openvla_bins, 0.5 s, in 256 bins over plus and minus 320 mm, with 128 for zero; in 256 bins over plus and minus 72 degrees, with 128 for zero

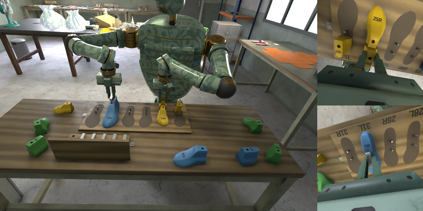R -242 -50 878, -5 82 57, 100 3 3, 13. L 24 -27 921, -4 82 57, -100 -3 -4, 23. Base. Camera 590, 5 -82 -57

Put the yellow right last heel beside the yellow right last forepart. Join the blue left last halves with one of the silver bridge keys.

128 132 131 128 128 128 0 128 132 130 128 128 128 0 128 128 128
